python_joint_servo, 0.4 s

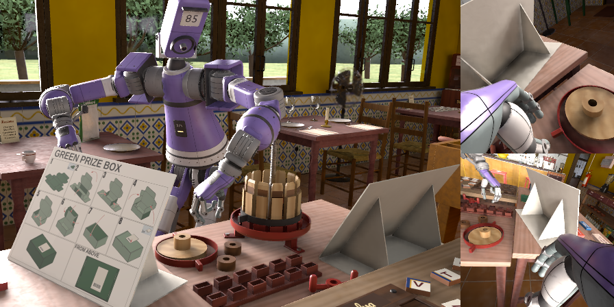R joints 82 63 -67 113 86 -51 16, 463 -141 224, -20 28 -94, 82 57 0, 34, tips 15 22 124, 23 71 125, 7 71 125, -10 41 66. L joints 105 57 -100 58 124 -58 -51, 553 380 162, -20 -1 -98, -73 67 14, 34, tips 14 -22 124, 23 -71 126, 6 -71 125, -10 -40 66. Torso joints 454. Base. Camera 1656 907 616, -90 -38 -22, -40 92 3
right.servo_j([1.437, 1.097, -1.164, 1.974, 1.499, -0.885, 0.271])
right.gripper.move(0.034)
right.move_thumb(0.015, 0.022, 0.124)
right.move_index(0.023, 0.071, 0.125)
right.move_middle(0.007, 0.071, 0.125)
right.move_ring(-0.010, 0.041, 0.066)
left.servo_j([1.832, 0.999, -1.751, 1.020, 2.170, -1.014, -0.889])
left.gripper.move(0.034)
left.move_thumb(0.014, -0.022, 0.124)
left.move_index(0.023, -0.071, 0.126)
left.move_middle(0.006, -0.071, 0.125)
left.move_ring(-0.010, -0.040, 0.066)
torso.move(0.454)
base.move(0.000, 0.000, 0.000)

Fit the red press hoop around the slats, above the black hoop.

right.servo_j([1.439, 1.097, -1.165, 1.979, 1.494, -0.887, 0.278])
right.move_index(0.023, 0.071, 0.126)
right.move_ring(-0.010, 0.040, 0.066)
left.servo_j([1.831, 1.004, -1.750, 1.022, 2.172, -1.012, -0.892])
left.move_thumb(0.015, -0.021, 0.124)
left.move_index(0.023, -0.071, 0.125)
base.move(0.008, -0.010, -0.023)
